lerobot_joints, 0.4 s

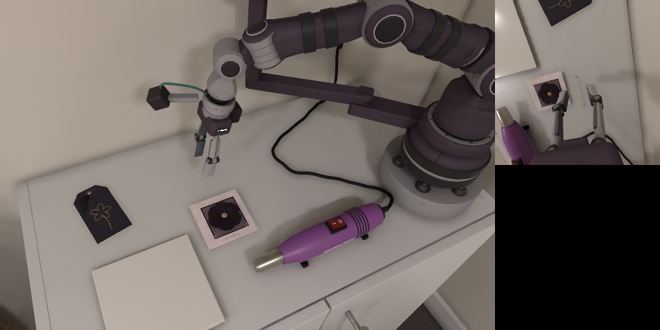R joints 69 62 1 53 -1 53 -23, 154 -371 80, 10 -19 -98, -70 -71 6, 33. Camera 533 -187 555, -62 -18 -76, -32 95 4
{"j1.pos": 68.6, "j2.pos": 61.9, "j3.pos": 0.9, "j4.pos": 52.6, "j5.pos": -1.2, "j6.pos": 52.9, "j7.pos": -22.8, "grip.pos": 36}

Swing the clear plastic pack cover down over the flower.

{"j1.pos": 68.6, "j2.pos": 64.4, "j3.pos": 0.8, "j4.pos": 53.1, "j5.pos": -1.1, "j6.pos": 49.8, "j7.pos": -22.8, "grip.pos": 36}
